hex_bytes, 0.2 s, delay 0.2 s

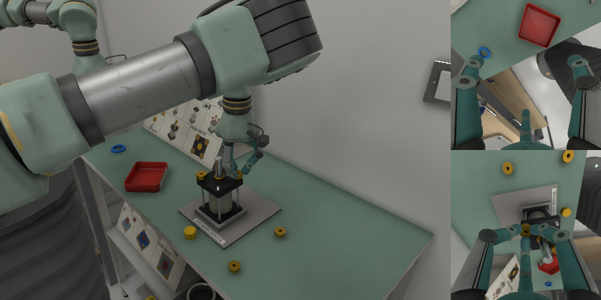R 17 422 636, 0 100 0, -100 0 -4, 17, tips 0 -17 147, 13 9 146, -15 7 146. L -344 343 819, 0 100 0, 70 0 -71, 142, tips 0 82 147, 71 -41 147, -71 -41 147. Base. Camera 566, -1 50 86, 100 3 0

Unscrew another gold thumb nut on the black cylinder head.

8007FA7A9800800918E0D80080080080C7FA8047F780E806804800802800800800000800800800800800800800800800800800800
